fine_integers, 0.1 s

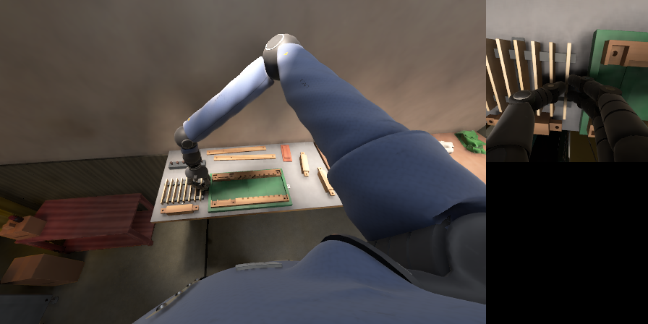R 647 83 49, 1 5 -100, -17 -98 -5, 0, tips 0 -13 176, 15 10 177, -15 10 177. Base. Head -15 50. Camera 133 -23 835, 61 -16 -77, -26 -97 0
64684,8282,4882,-30807,2680,-140,0,0,-1263,17552,1517,984,17733,-1517,980,17747,0,0,0,-2637,8811

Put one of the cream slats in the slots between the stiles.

64443,7323,7361,-30531,2660,-60,0,0,970,16338,1517,-691,16886,-1517,-811,16966,-3,15,1,-2633,8813
